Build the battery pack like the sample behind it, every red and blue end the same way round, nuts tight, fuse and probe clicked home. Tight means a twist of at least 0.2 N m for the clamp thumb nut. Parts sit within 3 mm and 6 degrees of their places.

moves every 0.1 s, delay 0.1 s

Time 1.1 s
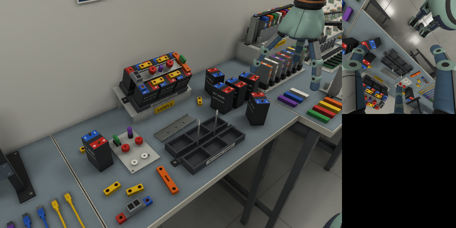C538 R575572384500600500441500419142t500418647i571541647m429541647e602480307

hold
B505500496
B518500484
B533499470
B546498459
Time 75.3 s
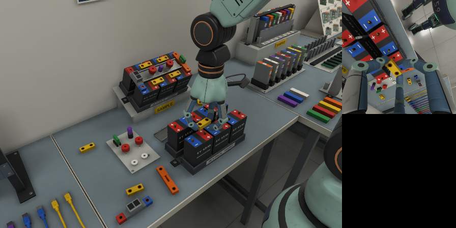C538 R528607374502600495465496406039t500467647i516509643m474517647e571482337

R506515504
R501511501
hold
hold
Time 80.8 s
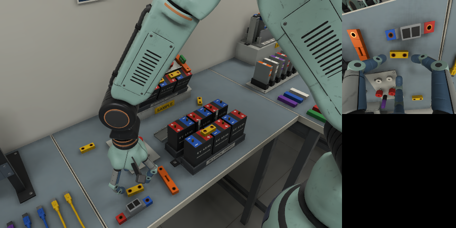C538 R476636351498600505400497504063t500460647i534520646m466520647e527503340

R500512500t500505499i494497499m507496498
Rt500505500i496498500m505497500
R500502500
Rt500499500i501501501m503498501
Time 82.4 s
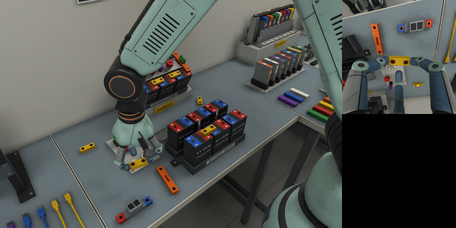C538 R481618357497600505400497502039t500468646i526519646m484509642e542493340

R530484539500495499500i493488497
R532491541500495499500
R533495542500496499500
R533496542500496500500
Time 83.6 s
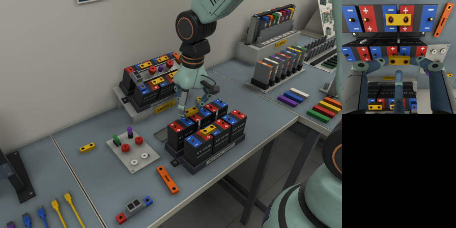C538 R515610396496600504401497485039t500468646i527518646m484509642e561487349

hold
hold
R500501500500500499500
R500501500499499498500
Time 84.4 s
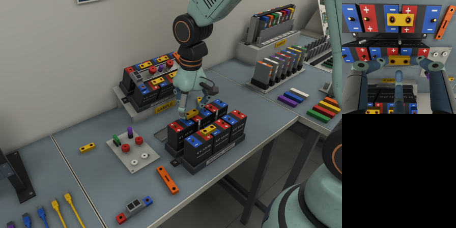C538 R515612396499600502401499483040t500468646i527518646m484509642e559488350

R500504500
R500504500
R500505500
R500505500
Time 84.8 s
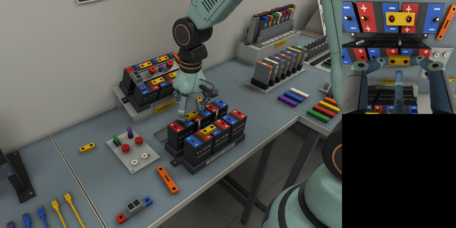C538 R515614396499600502401499483040t500468646i527518646m484509642e558489351

R500503500
R500501500
hold
hold
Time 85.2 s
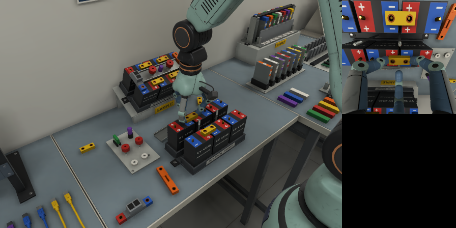C538 R515615396499600502401499483040t500468646i527518646m484509642e557489352

Rt500506498i493492497
Rt500502499i498497499
Rt500499500i501500500m499501500
Rt500497500i503501500m497502500
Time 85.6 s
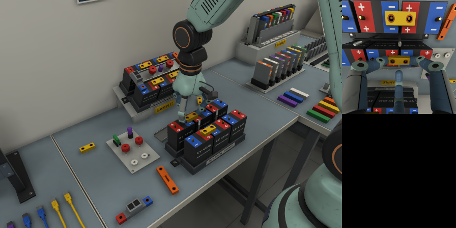C538 R515615396499600502401499483041t500467646i527518646m484509642e557489352

Rt500495500i505502500m495503500
Rt500493500i507503500m487507502
Rt500496500i506502500m487508503
Rt500499500m489507503
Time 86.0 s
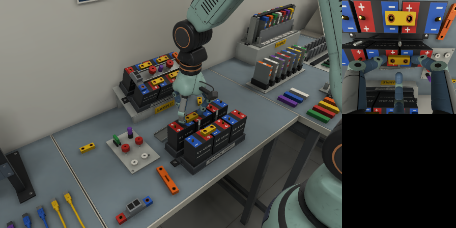C538 R515615396499600502401499483055t500461646i533520646m476514644e557489352

R500498500i503500500m493504502
R499489499
R496480499i499499501
R485478498m498501501
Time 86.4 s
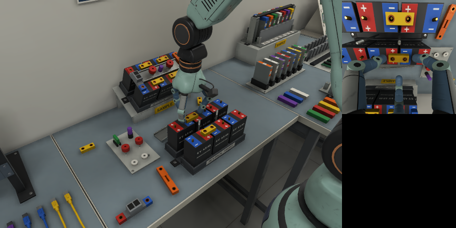C538 R515612396499600502401499484063t500461646i536521646m467519646e558489351

R471483497500501500500
R460497496500502500500
R453509495
R450515495500501501500
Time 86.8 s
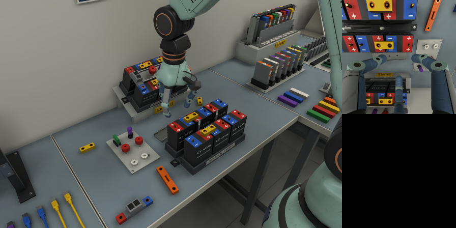C538 R501608395499600502401500485064t500461646i535520647m466520647e555489350

R449515494501502501500
R448516494
R447516494500501502500
R448516495500502502500
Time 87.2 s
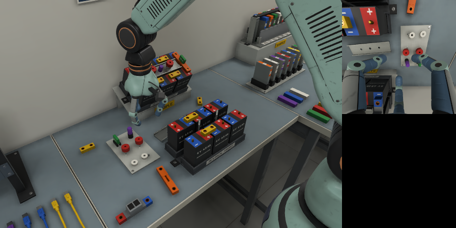C538 R479615394499600503401500487063t500461646i535520647m466520647e541498355

R448516495
R448516494501501502500
R447516493501502502500
R448516494
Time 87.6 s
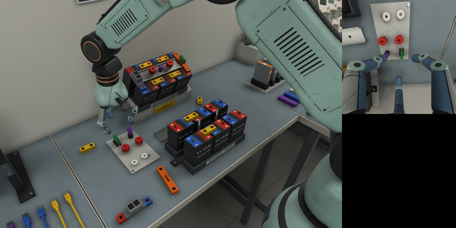C538 R456621392498600504401498489063t500461646i535520647m466520647e526511357

R449516494501501501500
R455514495501501501500
R464512496
R477511497500501502500
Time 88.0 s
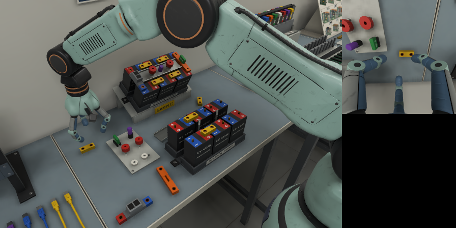C538 R436628391498600505400498491063t500461646i535520647m466520647e512528357

R489511499
R496508500
hold
hold
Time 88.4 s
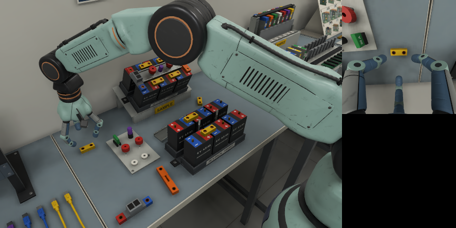C538 R431632390497600505400497492063t500461646i535520647m466520647e508536357

hold
R500506500
R500513500500499500500
R500518500
R500518500t500505501i494497500m506497500
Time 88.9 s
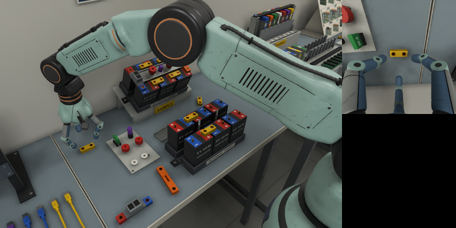C538 R431634390496600505400497492063t500461646i535520647m466520647e508538357

R500516500t500501500i498499499m502499499
R500512500t500505499i493496498m507496498
R499506500t500505500i495497500m505497500
Rt500504500i497498500m503498500
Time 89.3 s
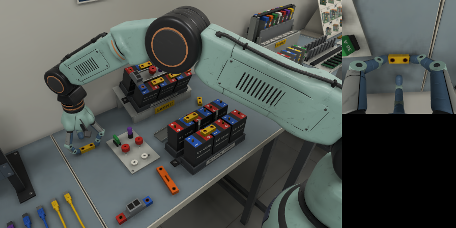C538 R431641390496600505400497491056t500463646i531518646m469518646e506541358

Rt500498501i502501501m503498501
Rt500501500i499499500m501500500
Rt500505499i494496499m505497499
Rt500509498i490493497m508495497
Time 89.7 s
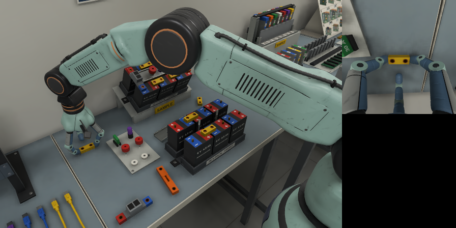C538 R431641390496600505400497491051t500465647i529518647m474515646e506541358

R501498501t500510497i488492496m509494496
R501490501i490492496
R503480501t500510497i490490496m505497498
R512471502i492488497m503499500
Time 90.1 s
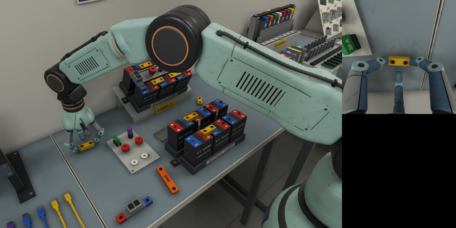C538 R431639390496600505400497491040t500468646i525519646m482510643e507540358

R524469505
R535474508500499500500
R543483510
R547486511500499499500i493487496
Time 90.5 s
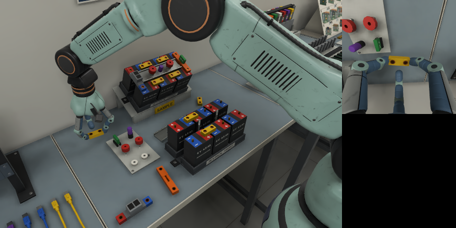C538 R443627392496600505401496490038t500468646i525519646m485509643e514526358

R549487511500499499500
R550487511500499499500
R550487511500499499500
R550487511500499499500
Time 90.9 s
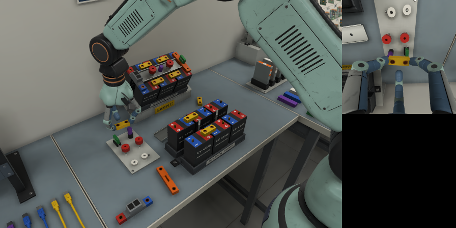C538 R465622396496600505401496489038t500468646i525518647m485509643e527510358

R549487511500499499500i493486496
R549487511499499499500
R549487511499499499500
R549487511500498499500
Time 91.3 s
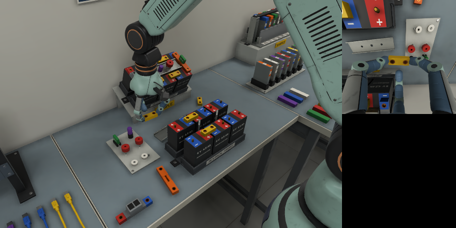C538 R486616400496600504401496487039t500467646i526518647m485509643e541499357

R550487511
R550487511500499499500
R549487511
R547488511500499499500
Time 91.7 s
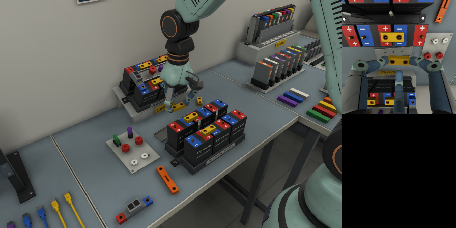C538 R508610404496600505401496485039t500467646i526518647m485509643e555491354

R545489510500499499500
R538494508500499499500
R530501507
R517510504
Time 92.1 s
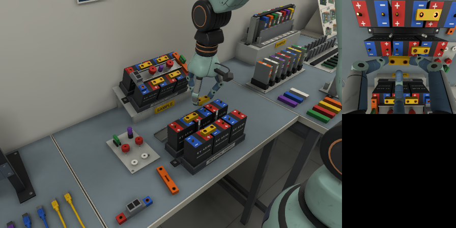C538 R526607407496600504401496484039t500467646i526518647m485509643e564487350

R506515502
R501511501i493486496
hold
hold
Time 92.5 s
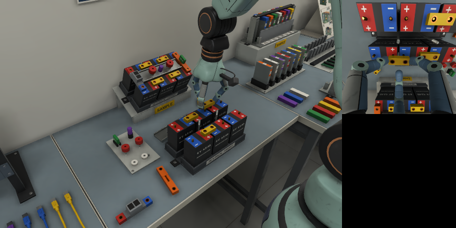C538 R529611408496600504401497484039t500467646i526517647m485509643e564487352

hold
hold
R500501500499498499500
R501502500
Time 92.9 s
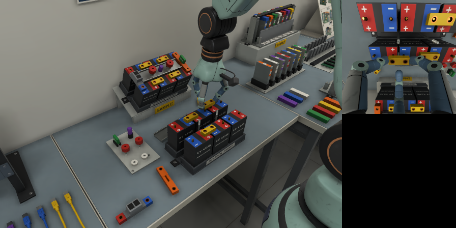C538 R529611408496600504401497484039t500467646i527517647m485509643e564487352

R501504500499498499500
R501505500
R500506500
R500505500
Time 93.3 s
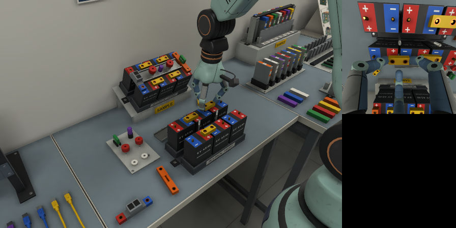C538 R530613408498600503402498481039t500467646i527517647m485509643e563488354

R500505500
R500505500
hold
R500501500
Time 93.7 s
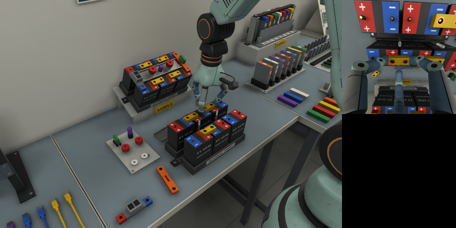C538 R530615408498600503402498481039t500467646i527517647m485509643e563489355

hold
hold
Rt500505499i496494498
Rt500499500i499500500
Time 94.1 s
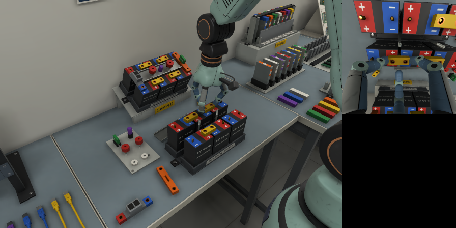C538 R530615408498600503402498481039t500467646i527517647m485509643e563489355

Rt500498500i502501500m498501500
Rt500496500i504502500m496502500
Rt500493500i507503500m487508502
Ri506502500m486508503
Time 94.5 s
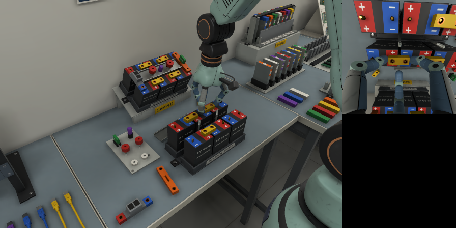C538 R530615408498600503402498481046t500463647i530519647m482510643e563489355

Rt500499500i503500500m487507503
Rm492504502
R500495500
R500485500
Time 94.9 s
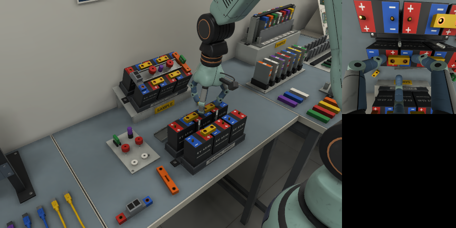C538 R530615408498600503402498481061t500461647i534520647m468518646e563489355

R500478504503496500500t500512500i489494500m510494500
R500475511507488499500m510494500
R500483517510480497500t500513500i489493500m511494500
R499496524513475496500t500504499i495497498m504498499
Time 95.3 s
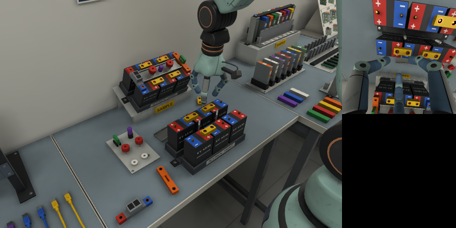C538 R530606411498600509405501469042t500471647i525515647m475514647e566486350

R499506527515472494500t500507498i491495497m508496497
R500508529516471492500t500502499i497499499m502499499
R500509529516470491500t500505499i495497499m505497499
R500509530517470489500t500498501i503501501m497502501
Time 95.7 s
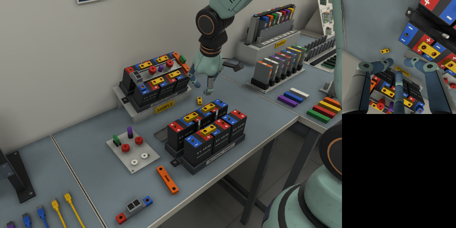C538 R530608424500595530426520435028t500477645i519511645m481511645e564487352

R500509530517472487500t500501500i498499500m501499500
R499509529516473486500t500498501i502501501m498501501
R499512527515475486500m499501501
R499519525514478486500i502501501
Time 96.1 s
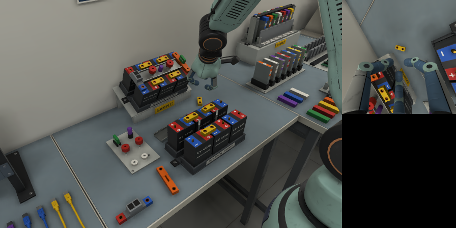C538 R531612436501587550465547419028t500477646i519511646m481511646e561490357

R499526523513481486500
R498534518510486490500
R498539511507491494500
R499534506504495497500
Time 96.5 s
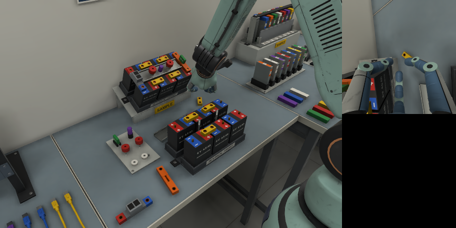C538 R531624445502578562495562422030t500477646i520511646m480512646e554498367

R499525502
R500513500
hold
hold
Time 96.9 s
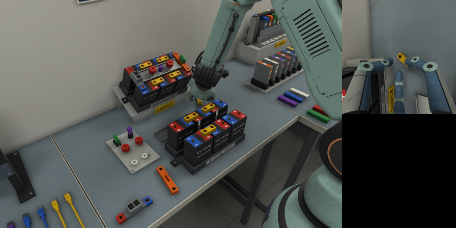C538 R530633446502577564499564423031t500477646i520511646m480512646e549506374

hold
R502506502
R503512504500501500500
R502515508
R500515512t500505500i496498500m504497500
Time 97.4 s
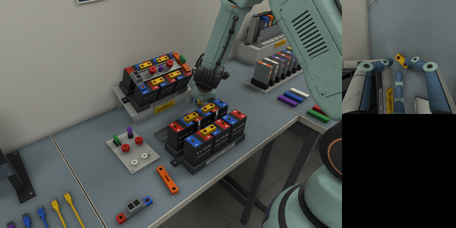C538 R531635447502577564498564423031t500477646i520511646m480512646e548508376

R500514511t500510500m508495500
R500510508t500505500i496498500m505497500
R500505504t500505500i496497500m504498500
Rt500501499i498499499m502499499
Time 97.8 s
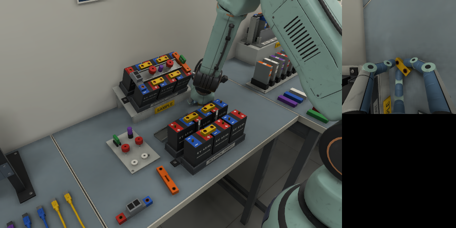C538 R532641451502577564498564423019t500484646i517509647m485508647e547513381

Rt500504498i494498497m506497497
Rt500506497i490497495m510496495
Rt500506497i490496495m511495495
hold
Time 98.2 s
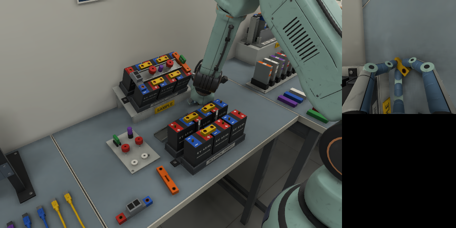C538 R532641451502577564498564423014t500488645i516507645m486506646e547513381

hold
R500497498
R500493495
R500488490
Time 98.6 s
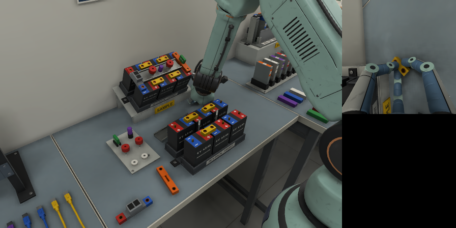C538 R532641451502577564498564423010t500491643i516505645m486504645e547513381

R501484487
R500480491
R500476495
R501467495499502499500
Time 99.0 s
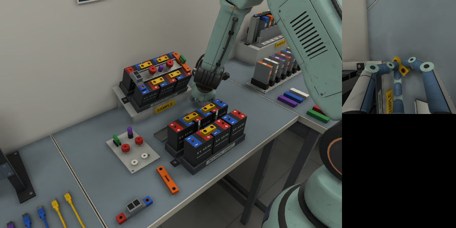C538 R532634447502577564498564423010t500491643i516505645m486504645e549507376

R503459490498505500500
R505457480498509500500
R507462471497513500500
R509472462496517501500
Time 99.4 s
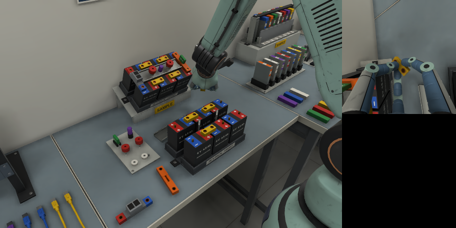C538 R532618442506578563492563423010t500491643i516505645m486504645e555496364

R510482456496520501500
R511489452497521500500
R511493451498522499500
R512495451499523499500
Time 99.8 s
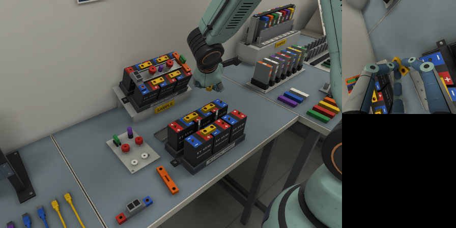C538 R536609424521580556471560425010t500491643i516505645m486504645e559489351

R512495452500523499500
R512495452501522498500
R511496454502521497500
R509501462502517497500
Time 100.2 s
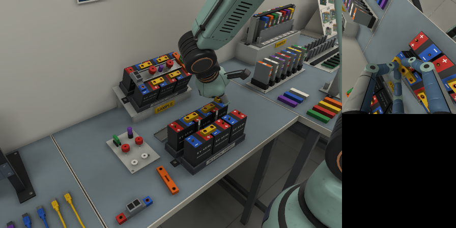C538 R541606403539579547450561439010t500491643i516505645m486504645e559486344

R507507472502513498500
R505513484501508499500
R502516493501504499500
R500511499
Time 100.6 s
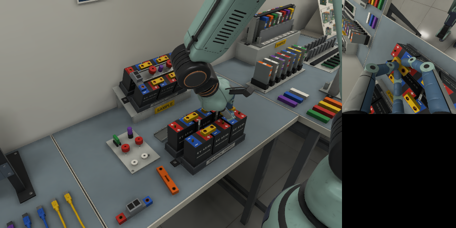C538 R544608390550577541441564451010t500491643i516505645m486504645e555487343

hold
R500500500499500500500
hold
hold
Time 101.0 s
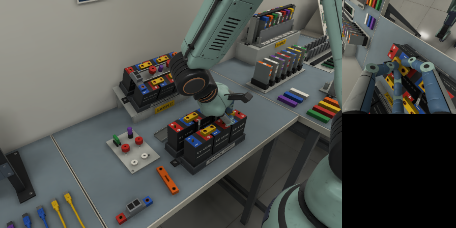C538 R544611390551576540441565452010t500491643i516505645m486504645e553489344

hold
R498501500498498497500
R497502499496496495500
R497503499
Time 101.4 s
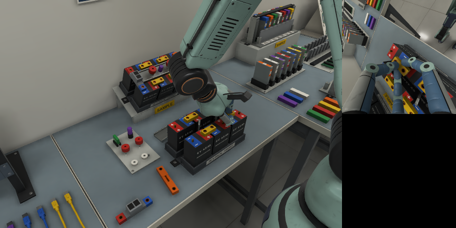C538 R544611390552576539443565449010t500491643i516505645m486504645e552489345

R499504500499499499500
R500505500
R500506500
R500505500
